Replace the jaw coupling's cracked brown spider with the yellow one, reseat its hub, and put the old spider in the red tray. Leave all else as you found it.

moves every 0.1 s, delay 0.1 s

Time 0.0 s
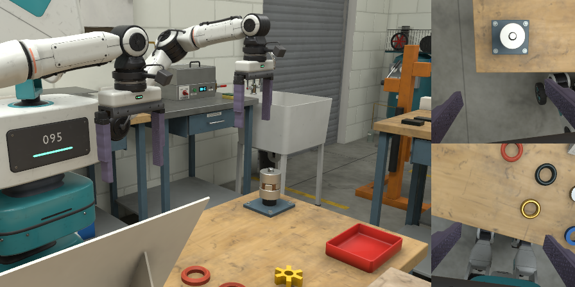C515 R457570461500600500438500422128e399516415 L527561543500600500438500421128e466509585

hold
B499500503
B497500510
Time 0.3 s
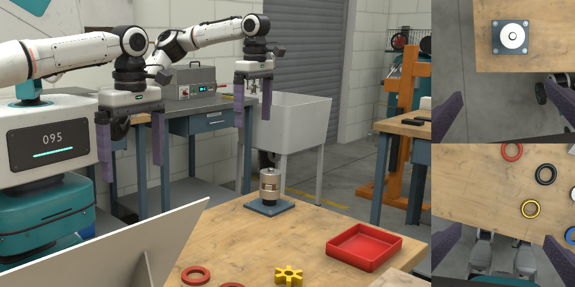C515 R457570461500600500438500421128e399516415 L527561544500600500438500421128e466509586

B493500519
B490500529
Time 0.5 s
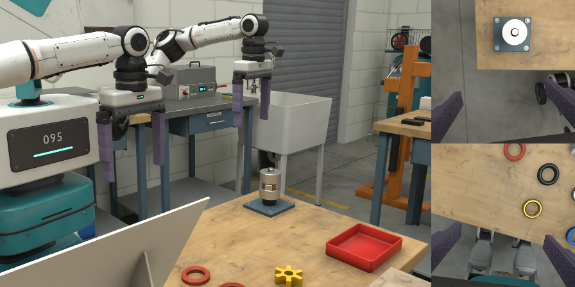C515 R457570464500600500440500420128e401516416 L525561549500600500440500420128e463509589

L499500502 B486499539
R500500501 B483499547
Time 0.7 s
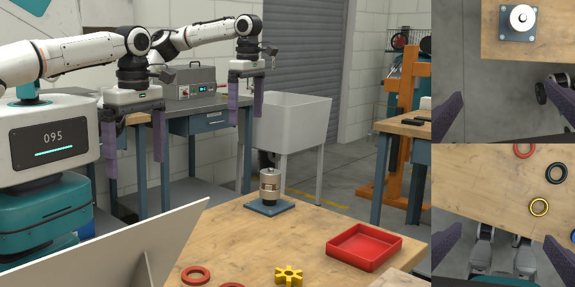C515 R458570470500600500445500416128e404516419 L520561559500600500445500416128e455509595

B481499554
B479499561
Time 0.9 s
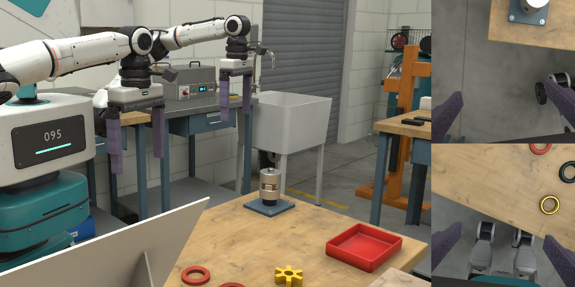C515 R457570480500600500452500412128e408516425 L511561574500600500452500412128e444509604

L500500501 B477499567
R500499501 B476498572
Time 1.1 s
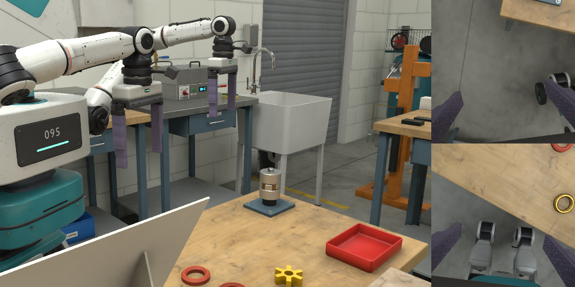C515 R455570491500600500461500408128e412516431 L500561590500600500462500408128e430509614

B474498575
R500500500 B473498577
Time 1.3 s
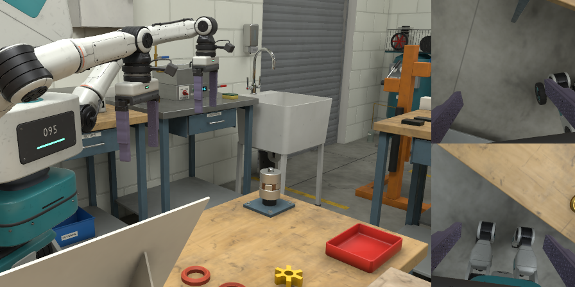C515 R452570504500600500473500404128e416516439 L485561607500600500473500404128e412509623

B473498579
B473498579
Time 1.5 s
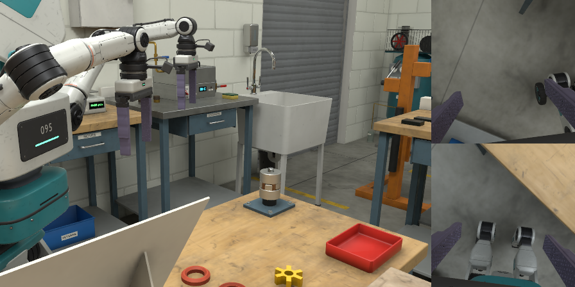C515 R448570514500600500481500402128e418516444 L471561620500600500482500402128e403509626

B474498577
B475498574
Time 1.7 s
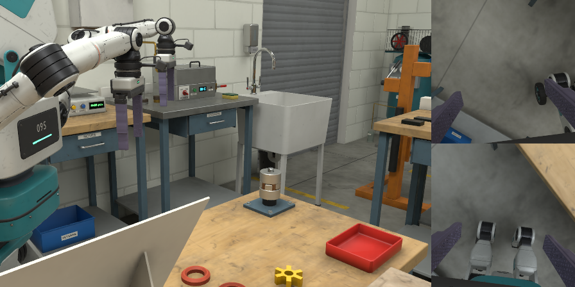C515 R442570526500600500494500400128e420516453 L452561634500600500494500400128e383509632

B476498570
B477499565
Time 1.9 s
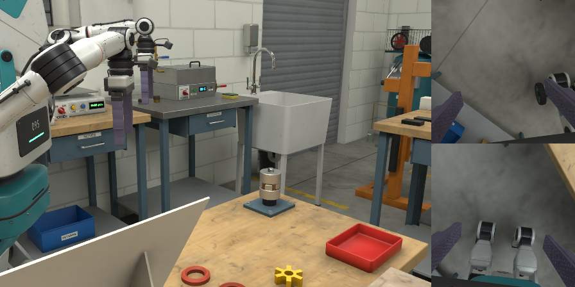C515 R433570539500600500508500400128e422516466 L428561647500600500508500400128e355509636

B480499560
B482499553
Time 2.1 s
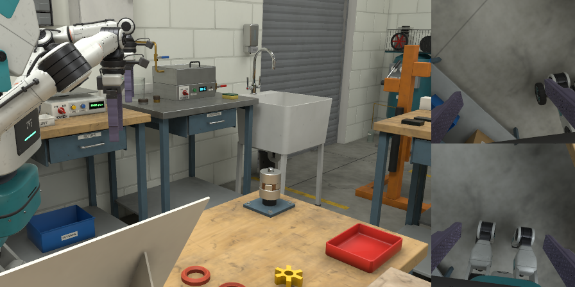C515 R428570545500600500515500401128e422516469 L414561652500600500515500401128e346509636

R501500499 L501500499 B485499544
B488500536
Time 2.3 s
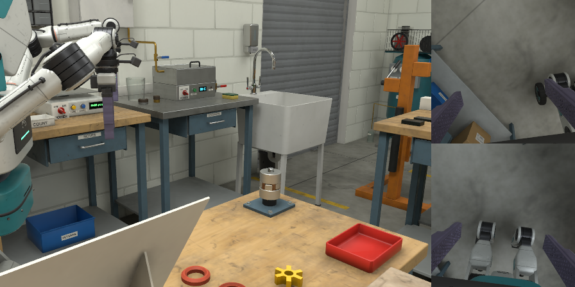C515 R420570552500600500524500403128e422516478 L397561658500600500524500403128e327509635

B491500527
L502500500 B494500517
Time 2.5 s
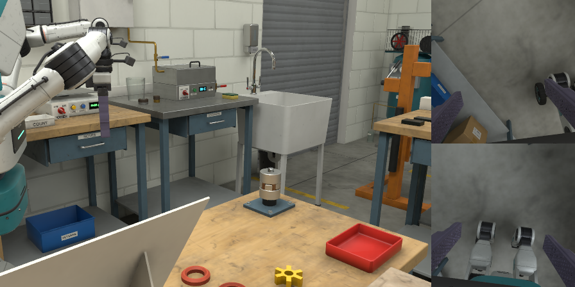C515 R417570555500600500528500404128e421516482 L389561660500600500529500404128e320509634

R501501499 B497500508
B504500507
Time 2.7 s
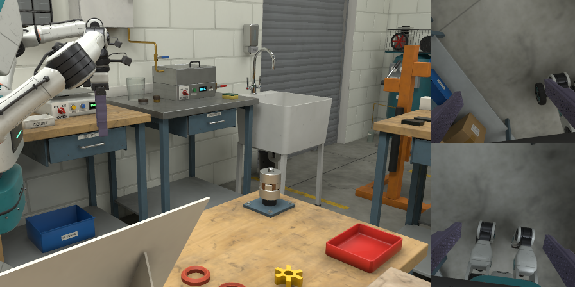C515 R415570556500600500530500405128e421516482 L386561660500600500530500405128e318509634

B514500514
R501500501 B526501526
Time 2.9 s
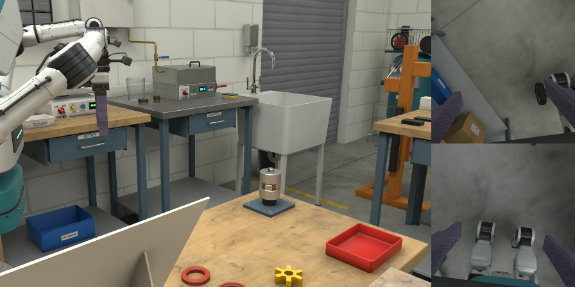C515 R417570558500600500532500405128e424516485 L386560662500600500532500405128e318509634

B537502538
L500501501 B546502547
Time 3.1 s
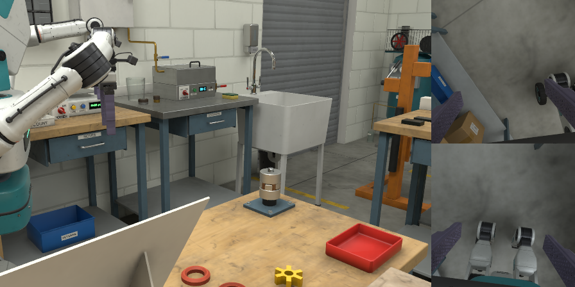C515 R422570566500600500537500407128e433516493 L385561668500600500537500407128e319509636

R500501501 B554502555
B559503561
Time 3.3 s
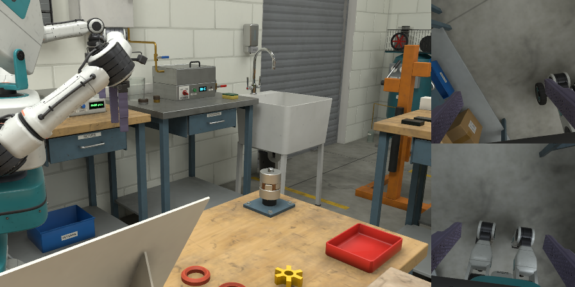C515 R429570577500600500544500410128e446516505 L383561675500600500545500411128e320509638

L500501501 B562504565
R499500501 B564504566
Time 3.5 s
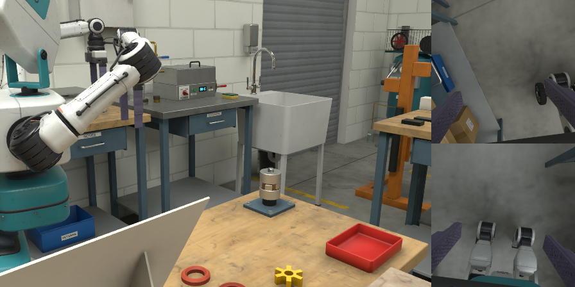C515 R434570588500600500551500414128e453516513 L381561682500600500551500414128e320509640

B563504565
B560504562
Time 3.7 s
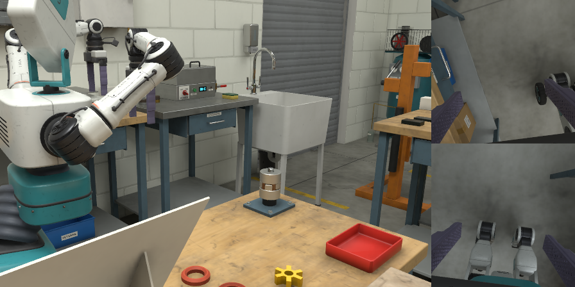C515 R441570607500600500562500421128e472516540 L376561694500600500562500421128e321509645

B554503556
B547502549
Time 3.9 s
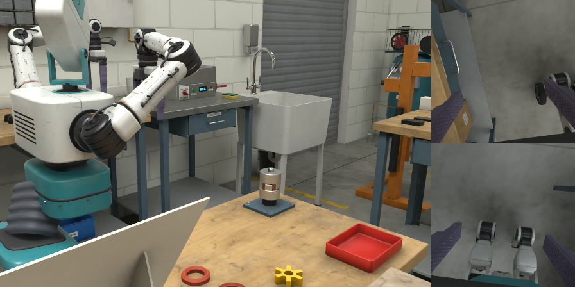C515 R443570618500600500567500426128e477516549 L373561700500600500567500426128e321509646

B538501540
B528501529
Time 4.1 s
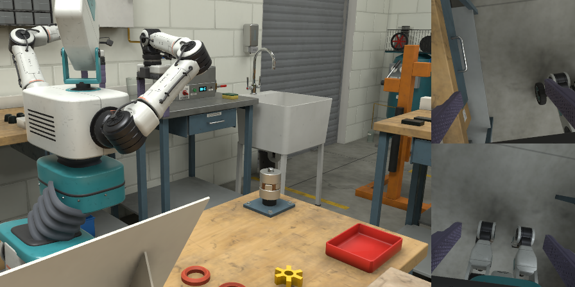C515 R445570629500600500572500431128e484516564 L369561706500600500572500431128e322509649

L500499499 B517501518
R501499499 L501499499
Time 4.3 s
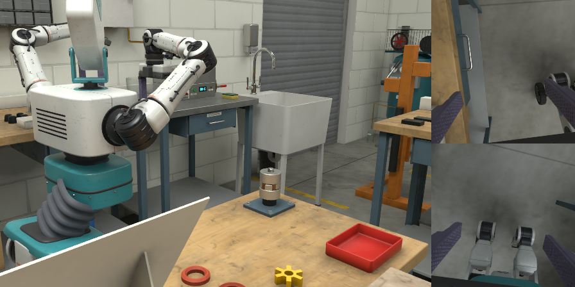C515 R446570636500600500575500434128e489516576 L366561710500600500575500434128e322509651

B501500496
B502499488
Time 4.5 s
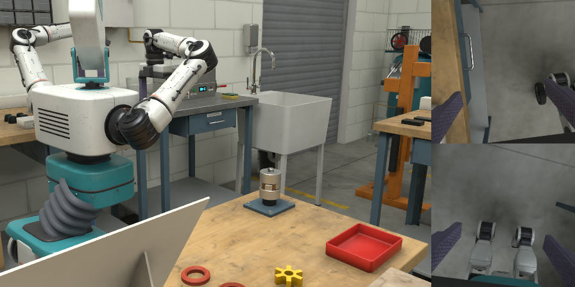C515 R446570636500600500575500434128e489517576 L366561710500600500575500434128e322509651

R500501500 B504499482
B506500475
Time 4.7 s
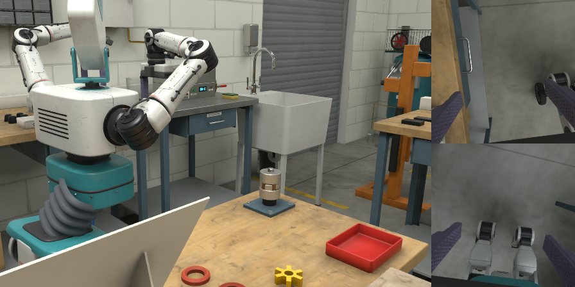C515 R449570635500600500573500432128e490516573 L372561711500600500573500432128e325509653

R500500500 L501500500 B508500468
B510500461
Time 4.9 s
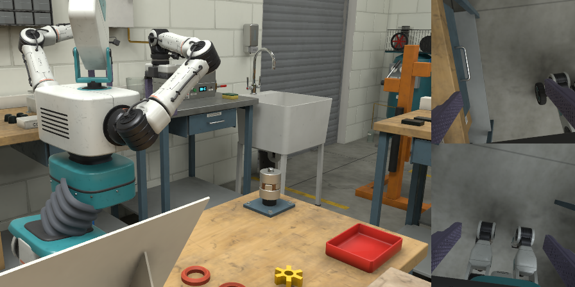C515 R452570633500600500571500429128e491517572 L378561712500600500571500429128e328509655

B511500455
R501500499 B512499449
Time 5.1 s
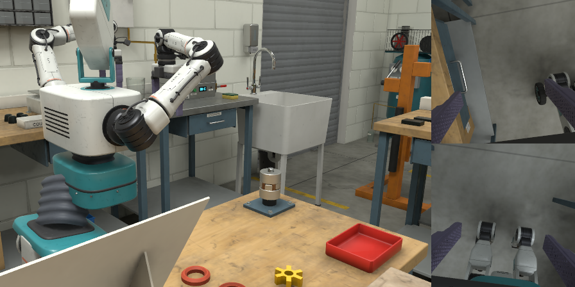C515 R460570631500600500565500424128e494517565 L393561715500600500565500424128e340508664

L500500500 B514499444
L501500500 B515499439
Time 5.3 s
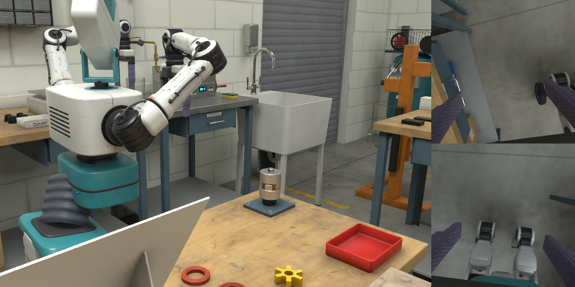C515 R469570626500600500558500418128e497517558 L409561717500600500558500419128e352508670

B515499434
B516499430
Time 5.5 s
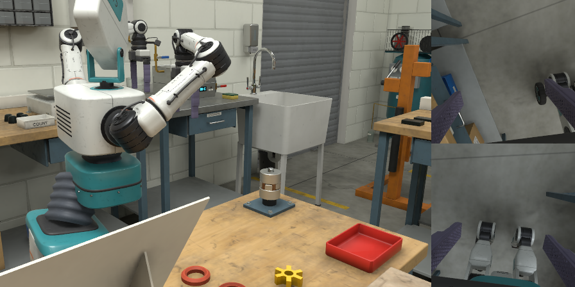C515 R475570623500600500551500414128e498517554 L423561717500600500552500414128e359508674

B517499427
L501500500 B518499424
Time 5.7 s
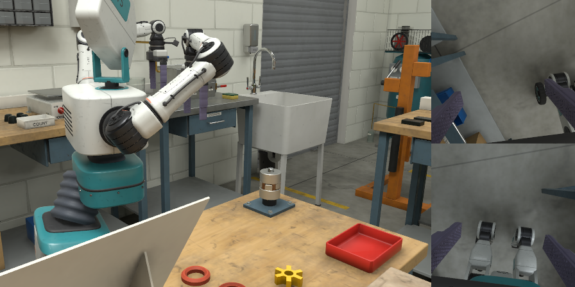C515 R487570614500600500539500408128e500517541 L448561715500600500539500408128e382508682

B518499421
B518499419
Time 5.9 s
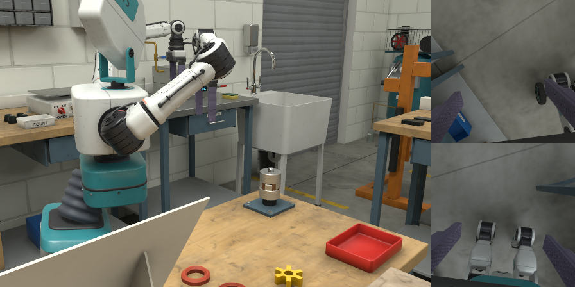C515 R496570605500600500527500404128e500517531 L470561710500600500528500404128e401508685

B519498419
B519498418
